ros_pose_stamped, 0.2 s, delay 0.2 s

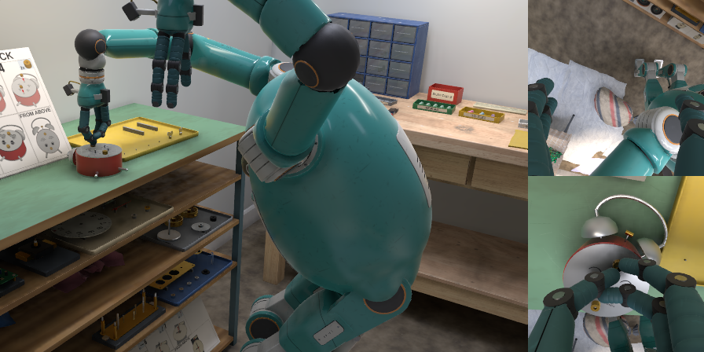R 560 -84 73, 0 0 -100, -26 -96 0, 0, tips 0 -4 143, 12 11 144, -12 -11 126. L 248 362 328, 0 0 -100, 0 -100 0, 126, tips 0 75 145, 12 -74 147, -12 -74 147. Base. Camera 14 1334 559, 8 -93 -36, -99 -11 6
right_pose: {position: {x: 0.5601, y: -0.0837, z: 0.0726}, orientation: {x: 0.991, y: -0.132, z: 0.001, w: 0.001}}
right_gripper: {position: 0.0000}
right_thumb: {thumb_x: 0.0000, thumb_y: -0.0044, thumb_z: 0.1426}
right_index: {index_x: 0.0115, index_y: 0.0111, index_z: 0.1440}
right_middle: {middle_x: -0.0115, middle_y: -0.0113, middle_z: 0.1263}
left_pose: {position: {x: 0.2481, y: 0.3624, z: 0.3277}, orientation: {x: -1.000, y: 0.000, z: 0.000, w: 0.000}}
left_gripper: {position: 0.1261}
left_thumb: {thumb_x: 0.0000, thumb_y: 0.0751, thumb_z: 0.1454}
left_index: {index_x: 0.0115, index_y: -0.0741, index_z: 0.1465}
left_middle: {middle_x: -0.0115, middle_y: -0.0741, middle_z: 0.1465}
base: {forward: 0.0000, left: 0.0000, turn_left: 0.000}

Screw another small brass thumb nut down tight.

right_pose: {position: {x: 0.5604, y: -0.0835, z: 0.0715}, orientation: {x: 0.991, y: -0.132, z: 0.001, w: 0.000}}
right_gripper: {position: 0.0092}
right_thumb: {thumb_x: 0.0000, thumb_y: -0.0200, thumb_z: 0.1451}
right_index: {index_x: 0.0115, index_y: 0.0201, index_z: 0.1441}
right_middle: {middle_x: -0.0115, middle_y: -0.0145, middle_z: 0.1243}
left_pose: {position: {x: 0.2484, y: 0.3624, z: 0.3275}, orientation: {x: -1.000, y: 0.000, z: 0.000, w: 0.000}}
base: {forward: -0.0001, left: 0.0000, turn_left: 0.000}
